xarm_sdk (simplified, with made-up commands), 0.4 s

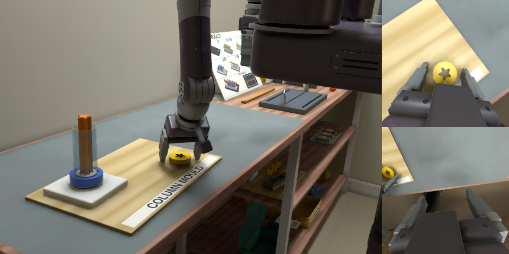R 298 -289 245, 0 0 -100, 0 -100 0, 94. L 363 -11 31, 36 -35 -87, -70 -72 0, 78. Base. Camera -110 803 410, 46 -83 -31, -87 -49 5
right.set_servo_cartesian([297.6, -288.9, 244.9, -179.9, 0.1, 0.0])
right.set_gripper_position(850)
left.set_servo_cartesian([362.5, -11.4, 31.2, 179.9, -29.9, -44.2])
left.set_gripper_position(709)
base.move(0.0, 0.0, 0.0)

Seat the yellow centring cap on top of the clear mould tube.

right.set_servo_cartesian([296.7, -288.6, 245.1, -180.0, 0.1, 0.0])
left.set_servo_cartesian([362.0, -10.6, 31.6, 180.1, -30.1, -44.2])
left.set_gripper_position(347)
base.move(0.0, -0.1, 0.0)
